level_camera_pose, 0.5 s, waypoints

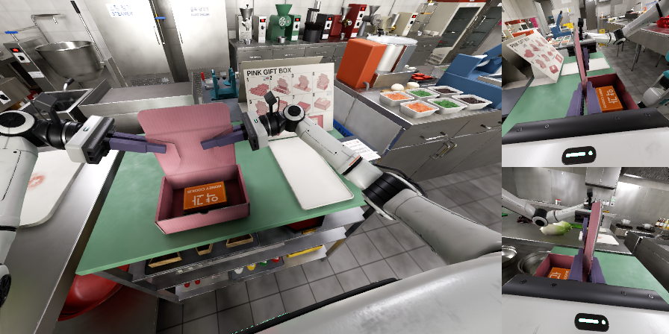R -128 291 381, -96 16 -23, -23 0 97, 11. L -242 286 356, 92 34 20, 22 0 -98, 8. Base. Head -15 46. Camera 478, 0 72 70, 100 0 0
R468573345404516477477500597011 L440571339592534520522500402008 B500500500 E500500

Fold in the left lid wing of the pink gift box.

R468573345404516478478500598000 L440571339592534520522500402006
